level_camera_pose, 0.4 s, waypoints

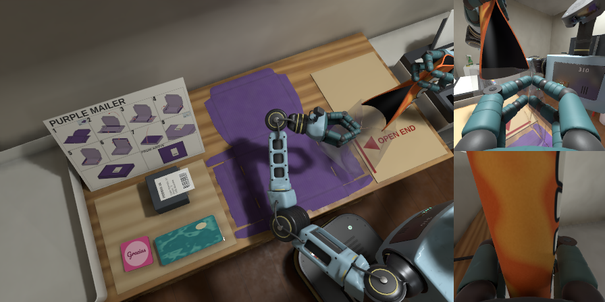R 466 593 430, -80 -30 -52, 55 0 -84, 0, tips 18 -12 129, 19 5 127, -19 9 129, -19 -7 128. L 359 775 375, 98 -9 -20, -20 -1 -98, 0, tips 18 10 130, 19 -4 128, -19 -9 130, -19 6 128. Base. Camera 1030, 0 93 38, 100 0 0
R616648357420470448555500416000t500500500i500500500m500500500r500500500 L590694344598491480480499402000t500500500i500500500m500500500r500500500 B500500500

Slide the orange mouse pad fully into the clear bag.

R612653355418482446555500416000t500516492i500480488m500476486r500522487 Lt500482491i500522486m500527483r500476484
